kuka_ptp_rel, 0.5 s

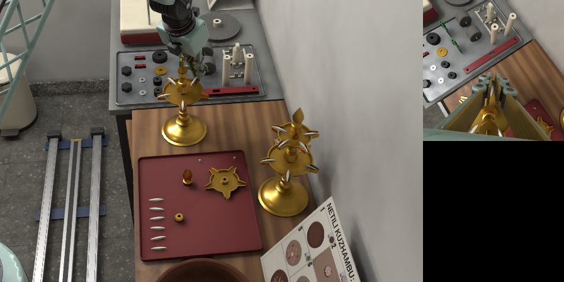R joints 40 43 101 -2 15 4, 724 -580 205, 26 -23 -94, -66 -75 0, 6. Torso joints 220. Camera -563 -461 1283, 67 -9 -74, -11 -99 2

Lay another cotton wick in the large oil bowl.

PTP_REL {A1 0.03, A2 -0.33, A3 -0.37, A4 -0.10, A5 1.04, A6 0.30}
GRIP(12.1)
